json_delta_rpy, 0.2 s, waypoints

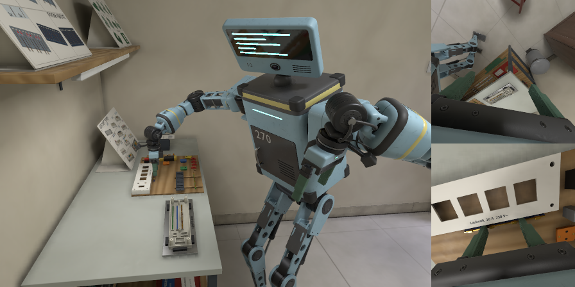R 412 -534 30, 0 0 -100, -41 -91 0, 63. L 340 401 363, 5 -25 -97, 98 18 0, 110. Base. Camera 881 819 715, -49 -79 -35, -85 52 2

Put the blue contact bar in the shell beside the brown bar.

{"right": {"position": {"x": 0.2, "y": 0.1, "z": -0.8}, "rotation": {"roll": 0.2, "pitch": 0.1, "yaw": -0.1}, "grip": 0.40}, "left": {"position": {"x": 0.7, "y": -0.2, "z": -0.5}, "rotation": {"roll": 0.2, "pitch": 0.3, "yaw": 0.8}}, "base": {"forward": 0.0, "left": 0.4, "turn_left": 0.0}}
